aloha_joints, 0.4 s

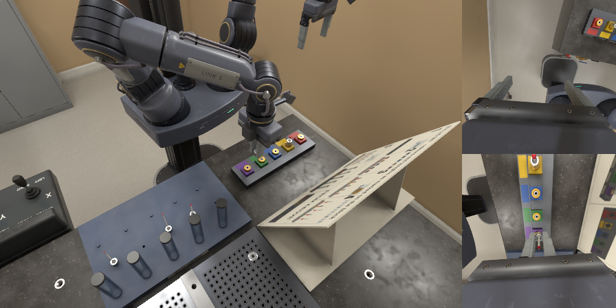R joints 6 37 37 98 -42 69 -37, 452 -91 107, 0 0 -100, 100 -6 0, 15. L joints -13 -10 -11 109 -22 82 5, 311 301 239, 0 0 -100, 0 -100 0, 110. Torso joints 495. Base. Camera 762 -464 664, -48 43 -77, 67 74 0
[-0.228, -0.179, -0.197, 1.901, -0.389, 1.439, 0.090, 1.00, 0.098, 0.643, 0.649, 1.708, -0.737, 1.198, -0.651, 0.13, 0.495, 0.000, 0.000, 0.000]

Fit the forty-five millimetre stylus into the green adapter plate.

[-0.227, -0.179, -0.198, 1.902, -0.389, 1.438, 0.090, 1.00, 0.074, 0.713, 0.699, 1.692, -0.797, 1.219, -0.857, 0.00, 0.496, 0.000, 0.000, 0.000]
